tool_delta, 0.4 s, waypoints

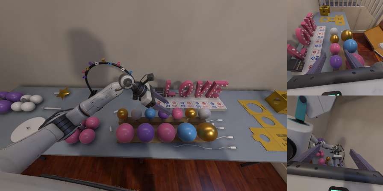R 234 88 55, -84 7 54, 51 -25 83, 128. L 125 411 325, 77 64 -3, 5 -11 -99, 78. Base. Head 9 45. Camera 599, 0 71 71, 100 0 0

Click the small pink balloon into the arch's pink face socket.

R500500500 L499499605500500500500 B500500500
